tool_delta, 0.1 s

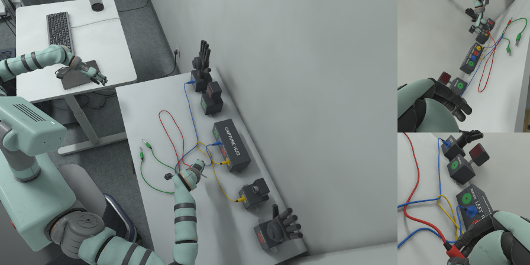R 77 994 382, 14 99 6, 47 -12 87, 8, tips 13 28 104, 18 49 105, 3 49 105. L -385 944 792, 38 93 3, -89 35 30, 24, tips 13 -21 104, 18 -57 105, 3 -58 106. Base. Camera 1872, 7 86 50, 100 -8 0

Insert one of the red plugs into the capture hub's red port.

R501530508492501470492t502519493i499489496m500493497 L500500500500500500501t500500500i500500500m500500500 B500500500
